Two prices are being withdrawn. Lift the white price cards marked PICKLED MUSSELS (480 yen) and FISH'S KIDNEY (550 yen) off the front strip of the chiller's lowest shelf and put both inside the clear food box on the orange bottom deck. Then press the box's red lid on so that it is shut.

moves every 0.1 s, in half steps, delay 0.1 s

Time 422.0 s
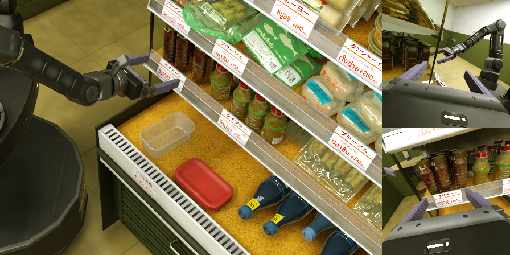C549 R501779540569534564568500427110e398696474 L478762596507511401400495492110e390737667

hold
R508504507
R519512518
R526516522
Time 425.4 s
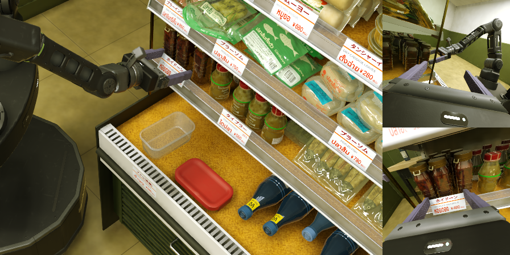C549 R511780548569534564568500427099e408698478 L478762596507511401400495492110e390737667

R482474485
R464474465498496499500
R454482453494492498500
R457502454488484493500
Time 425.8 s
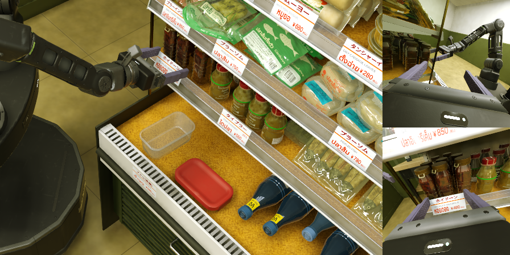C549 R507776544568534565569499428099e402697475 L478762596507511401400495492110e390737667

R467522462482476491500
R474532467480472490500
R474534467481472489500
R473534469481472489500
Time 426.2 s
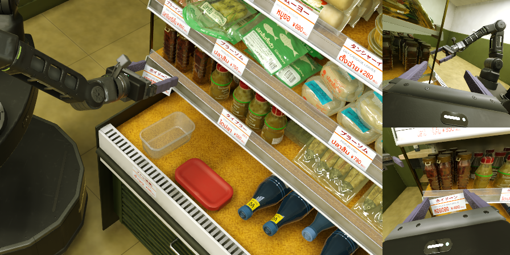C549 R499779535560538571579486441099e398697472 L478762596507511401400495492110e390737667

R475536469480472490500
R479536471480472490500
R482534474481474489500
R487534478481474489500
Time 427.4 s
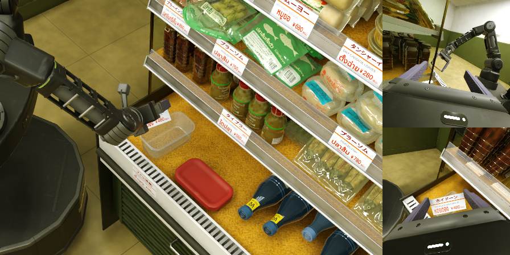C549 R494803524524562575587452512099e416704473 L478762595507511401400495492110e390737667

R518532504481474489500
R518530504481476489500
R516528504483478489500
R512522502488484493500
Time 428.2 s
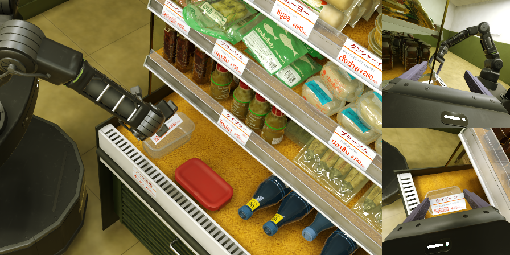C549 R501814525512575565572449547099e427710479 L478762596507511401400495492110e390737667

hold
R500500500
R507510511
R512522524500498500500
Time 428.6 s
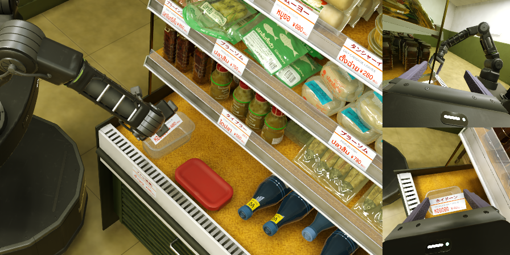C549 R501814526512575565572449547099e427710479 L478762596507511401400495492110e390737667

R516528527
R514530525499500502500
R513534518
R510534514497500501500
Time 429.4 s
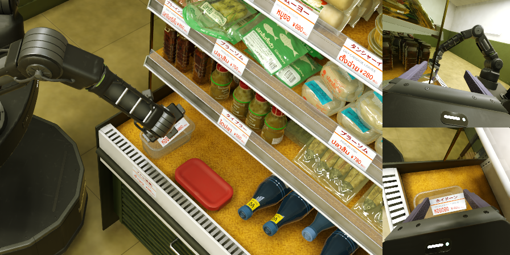C549 R507828534508578563573452550099e438719485 L478762596507511401400495492110e390737667

R499520502482498508500
R497518503482498508500
R496514500485498507500
R496508499489498507500
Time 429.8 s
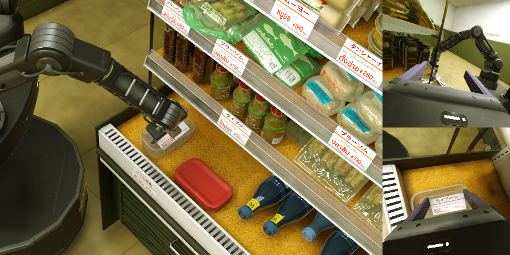C549 R507834535502585553574463556099e441721492 L478762596507511401400495492110e390737667

R498504499
R499500497497500501510
R499498497500500500506
hold
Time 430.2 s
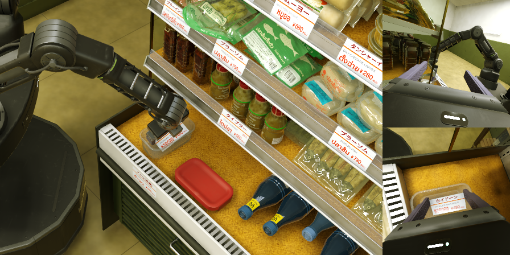C549 R506835535499588548575469558099e442722496 L478762596507511401400495492110e390737667

hold
hold
hold
hold
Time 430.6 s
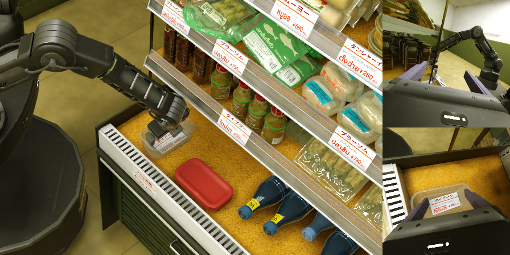C549 R506835535499587549575469558105e442722496 L478762596507511401400495492110e390737667

hold
R498492499508502496500
R501484498514502490500
R501478496519504488500
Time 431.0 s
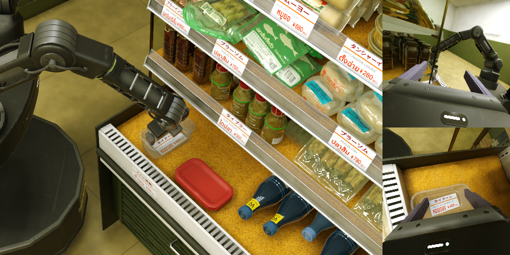C549 R506834535500586550575467557105e442722494 L478762596507511401400495492110e390737667

R501472496521504489500
R496466492517502489500
R490458488512502492500
R485454484508502496500
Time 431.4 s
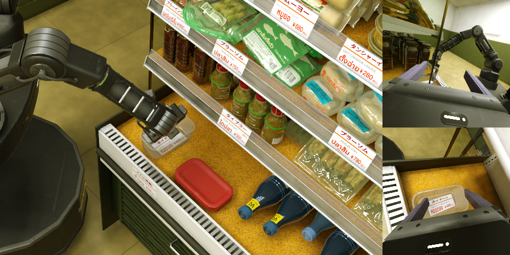C549 R507829534508578562573453550105e438719485 L478762596507511401400495492110e390737667

R482452480505500498500
R480450467503500499500
R480448456504504501500
R490452452511512506500
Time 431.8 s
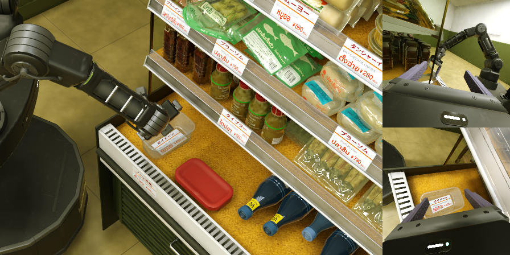C549 R503818529511576565572449547105e431712480 L478762596507511401400495492110e390737667

R504460450518522509500
R512466451521528512500
R512468455521528512500
R514466456522528510500
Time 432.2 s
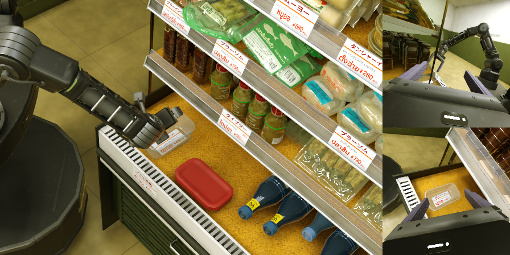C549 R503809518517569571581449530105e425710474 L478762595507511401400495492110e390737667

R514466456520526510503
R517468459519526511500
R523468462521528512504
R526466465521528512500
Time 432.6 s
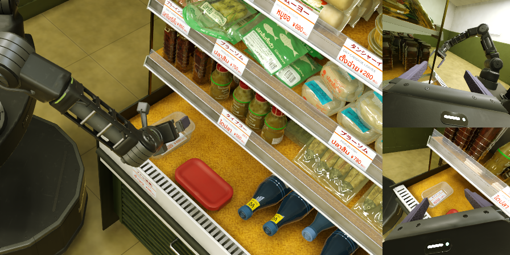C549 R507802509527559576589454505109e423710470 L478762595507511401400495492110e390737667

R529466468520528510500e500502496
R536468473520528510500
R540468479522528510500
R544468480521528512500
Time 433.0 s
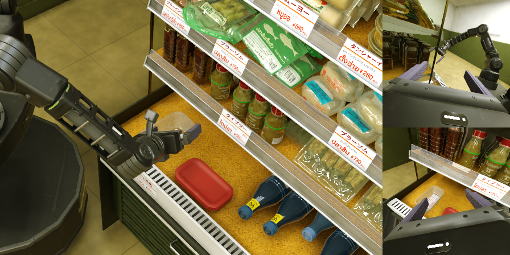C549 R514795502539550577591464478109e422710468 L478762595507511401400495492110e390737667

R547466483519528511500
R552466487520528510500
R555468490520528510500
R557470491519530511500
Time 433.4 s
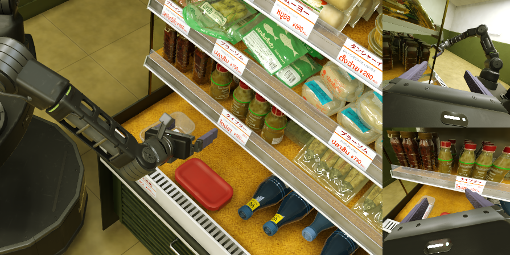C549 R525788498551542575586477455109e423711467 L478762595507511401400495492110e390737667

R558468494520528510500
R555468495520526510500
R550472493518526509500
R536478494512520507500
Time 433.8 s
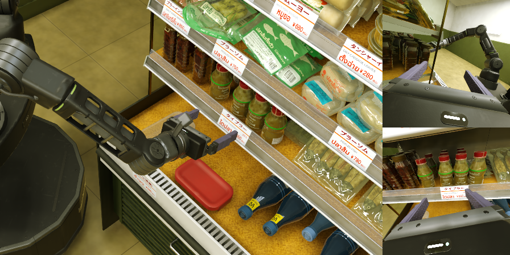C549 R538781497563536569576493435109e425712468 L478762595507511401400495492110e390737667

R521486495507512503500
R510492497504506501500
hold
hold
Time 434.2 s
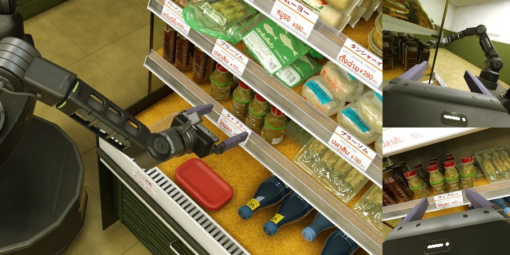C549 R544778496568534565569500427109e426713469 L478762595507511401400495492110e390737667

hold
R511510511
R526522522
R529522526
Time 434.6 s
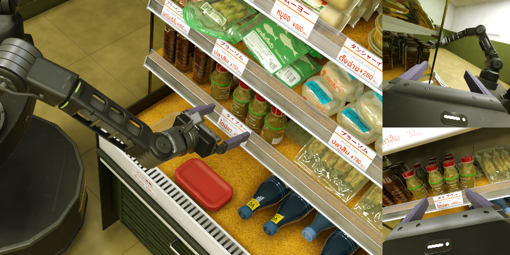C549 R546780498568534564569500427109e427713469 L478762595507511401400495492110e390737667

R524516522
R515510516
R509504510
hold
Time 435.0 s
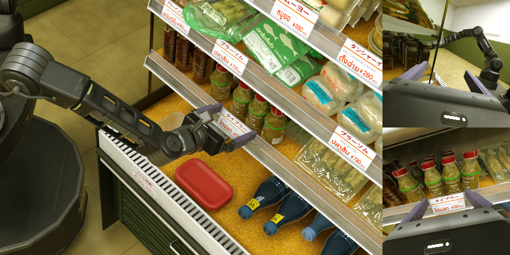C549 R550783502569534564568500427109e432717471 L478762595507511401400495492110e390737667

hold
R502502505500500500487
hold
hold
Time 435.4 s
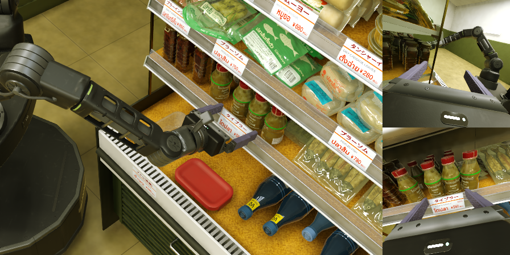C549 R551783502569534564568500427109e432717471 L478762595507512401400495492110e390737667

hold
hold
R501498509
R503496510504502501500
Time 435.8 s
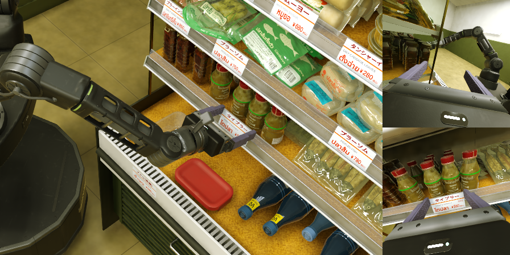C549 R551784501569534564568500427100e432718471 L478762595507511401400495492110e390737667

R503494510510504508496
R505492510514506514500
R505490510516508514500
R505494510511508511500
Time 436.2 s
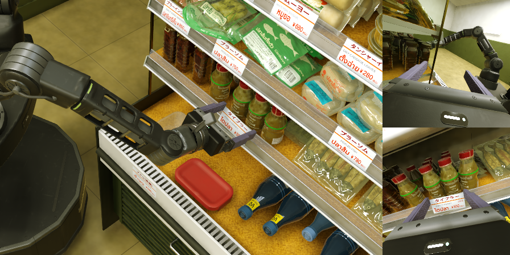C549 R551782502569534564565511425099e432717471 L478762595507512401400495492110e390737667

R505498510505506504500
R502498511499500497500
R502494511491496490500
R504490512486492486500
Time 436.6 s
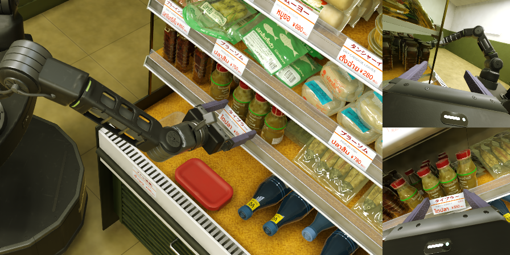C549 R552781502571534562562513423100e431716472 L478762595507512401400495492110e390737667

R504490512484490486500
R502490511489490489500
R502492511498490495500
hold
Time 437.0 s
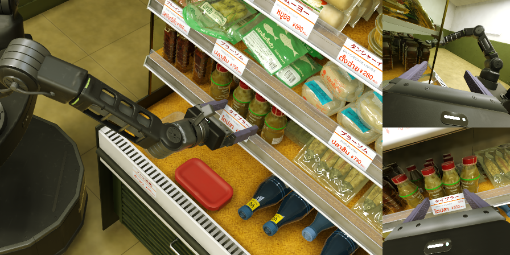C549 R552780503570534562566500425100e431715472 L478762595507511401400495492110e390737667

hold
hold
R491486495
R481474487500498500500
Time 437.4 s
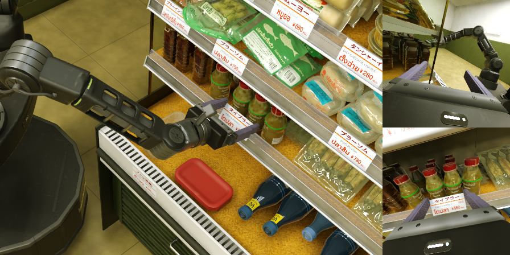C549 R552779504569534564568500427099e432716472 L478762596507511401400495492110e390737667

R460472470496496499500
R440480465495492496500
R434502477489482494500 L498498499
R437524496482474491500
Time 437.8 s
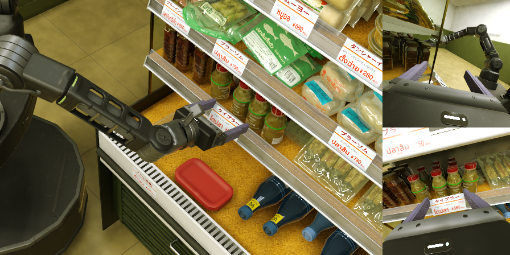C549 R543775498567534566571496430099e425712470 L478762595507511401400495492110e390737667

R438534505480472490500
R438534505481472489500e496496499
R438534505481472489500
R440534507480472490500
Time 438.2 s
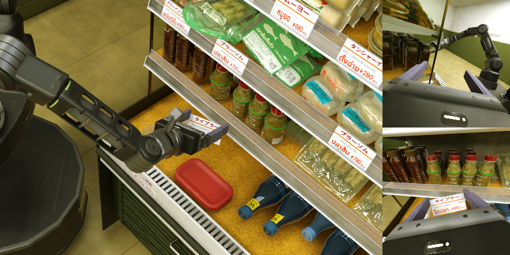C549 R529782499556540573583480447099e422710468 L478762596507511401400495492110e390737667

R443534509480472490500
R446534512480470490500
R451534516480472490500
R454536519481472489500
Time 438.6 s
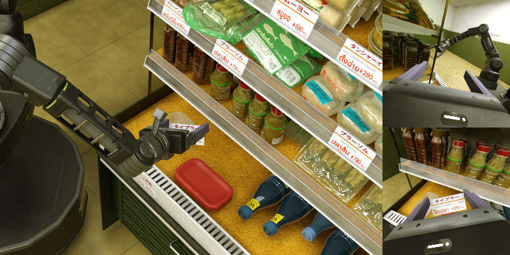C549 R517790501543547577590467470099e421709468 L478762596507511401400495492110e390737667

R459534523479472488500
R464534527480472490500
R469534531480472490500
R472534534481472489500
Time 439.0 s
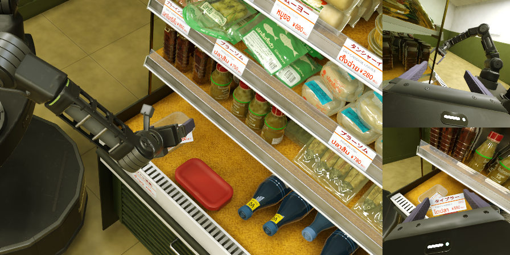C549 R509798507531556577590457496099e422709469 L478762596507511401400495492110e390737667

R477534538481474489500
R480534542478474490500
R483534541478474490500
R483534541481472489500
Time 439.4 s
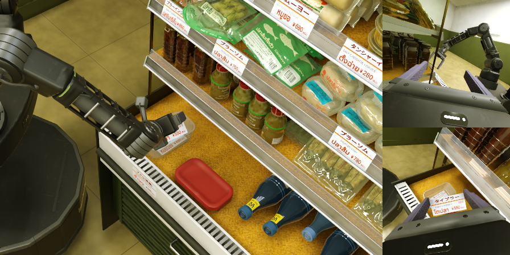C549 R504806516520566573584450521099e424709472 L478762596507511401400495492110e390737667

R484532537483474489500
R486528533483478489500
R488520526486484493500
R492512516493490497500
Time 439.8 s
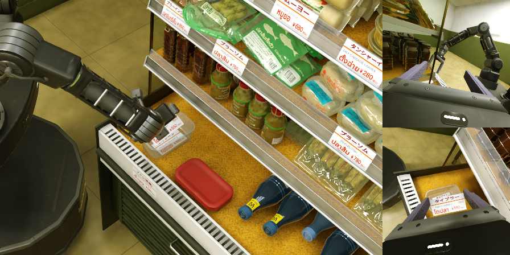C549 R501813524513574566574448543099e426709477 L478762596507511401400495492110e390737667

R495506507496494499500
hold
hold
hold
R506510513
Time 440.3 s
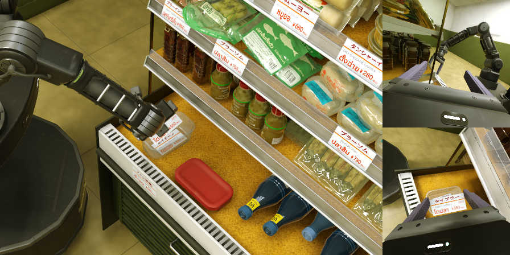C549 R501814525511576565572449547099e427710479 L478762596507511401400495492110e390737667

R514522526
R515530529500498500500
R515532523
R513534518499500502500
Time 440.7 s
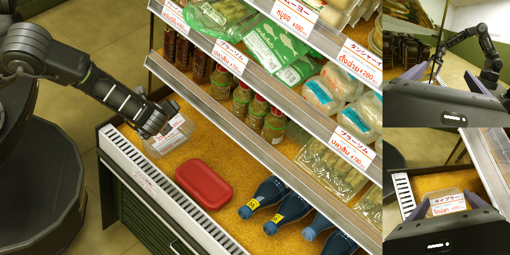C549 R503819530510576565572449548099e431713481 L478762596507511401400495492110e390737667

R512534515497500501500
R510534512497500501500
R508532512495500502500
R505528508490498505500
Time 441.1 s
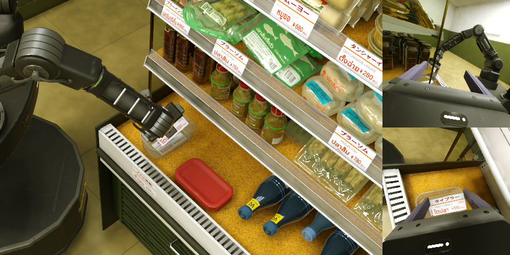C549 R506827534509577564572451549099e437718483 L478762596507511401400495492110e390737667

R500524504486498508500
R497520501484498509500
R496518499481498510500
R498514499485498507500
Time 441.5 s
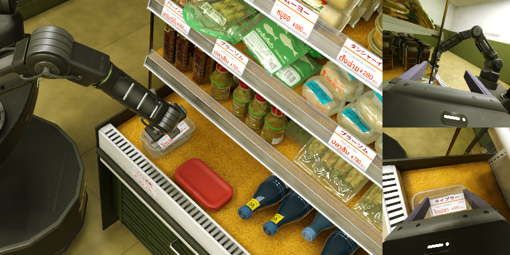C549 R507833535503583556574460554099e441721490 L478762596507511401400495492110e390737667

R497510501490498505500
R498504499494498504500
R498500499497500501510
R499498497500500500506
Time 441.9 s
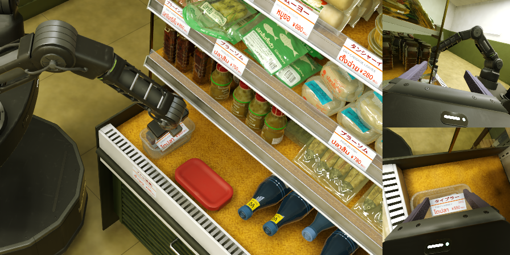C549 R506835535498587549575469559099e442722495 L478762596507511401400495492110e390737667

R499498497
hold
hold
hold
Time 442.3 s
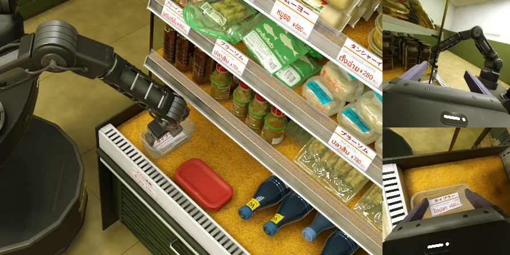C549 R506835535498587549575469559106e442722495 L478762596507511401400495492110e390737667

hold
hold
R500490500506502496500
R501484498514502490500
R501478496519504488500
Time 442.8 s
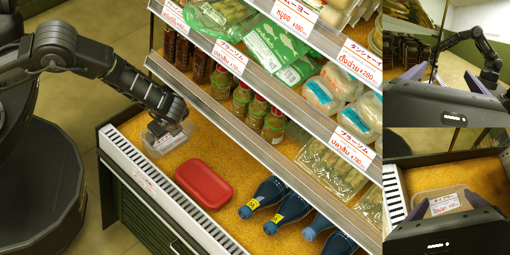C549 R506834535500587550575467558105e442722494 L478762596507511401400495492110e390737667

R500474496521504489500
R495466492519502490500
R490460488512502492500e477480476
R487454484506500496500
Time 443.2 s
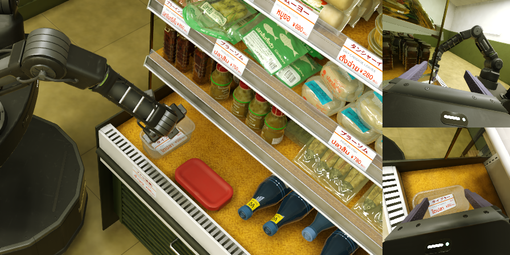C549 R506829534508578562573453550105e438719485 L478762596507511401400495492110e390737667

R484452481505500498500
R480450469
R480452461502504501500
R493470467506516502500
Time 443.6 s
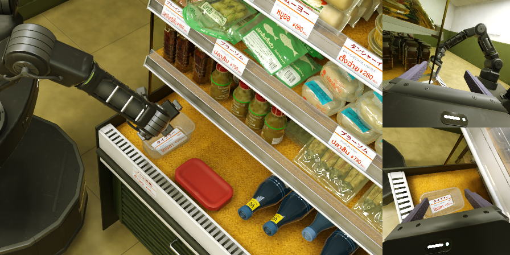C549 R503819529511575565571449548105e431713481 L478762596507511401400495492110e390737667

R506490477507528503500
R513502483509534505500
R515502488509534505500
R515504488509534503500
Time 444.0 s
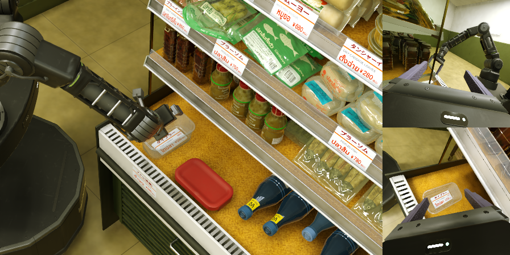C549 R504815524521573565580449531105e426709477 L478762596507511401400495492110e390737667

R516504487509534503500
R516504487509534503500
R515504488509534503500
R514504486507536505500
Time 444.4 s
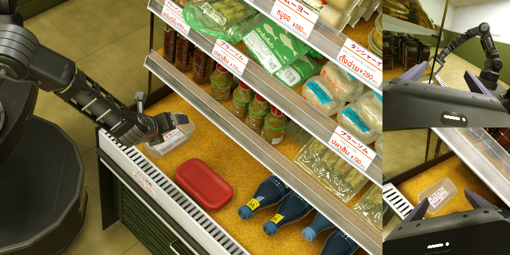C549 R507816521535569563587450505105e424709475 L478762596507511401400495492110e390737667

R514504486507536505500
R514504486509534503500
R514504486509534503500
R514504486509534503500
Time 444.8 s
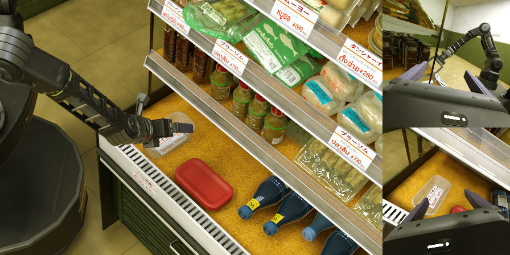C549 R511818519549567556586454479105e422708472 L478762596507511401400495492110e390737667

R514504486509534503503
R514504486509534505500
R514504484507534505500
R513504483507534503500
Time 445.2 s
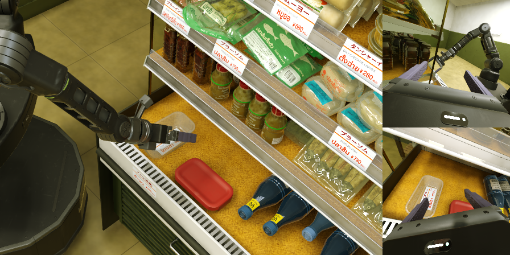C549 R514819516560565546579460454108e422709471 L478762596507511401400495492110e390737667

R513504483509536503500
R513506483509536505500
R514506484509536505500
R515504482509536503500e511492555
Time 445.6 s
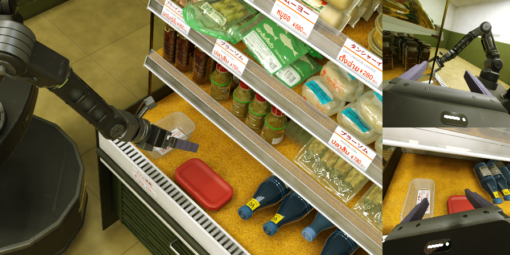C549 R517821512568565533565466432108e423707477 L478762596507511401400495492110e390737667

R513504481507536503500e510492564
R511506483507536503500e508494569
R511508483509536505500e508498586
R511506483509536505500e506502609
